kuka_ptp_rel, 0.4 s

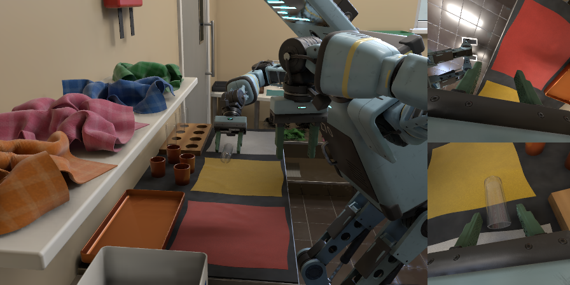R joints 99 78 -86 135 -84 34 -25, 399 -179 22, 24 73 -64, 95 -32 0, 62. L joints -7 114 63 131 120 -95 -34, 345 292 188, 0 1 -100, 100 -9 0, 59. Torso joints 387. Base. Camera 645 1041 498, -15 -93 -34, -99 16 -1

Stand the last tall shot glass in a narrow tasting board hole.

R: PTP_REL {A1 -0.02, A2 0.03, A3 0.01, A4 0.01, A5 0.01, A6 -0.06, A7 -0.04}
R: GRIP(18.4)
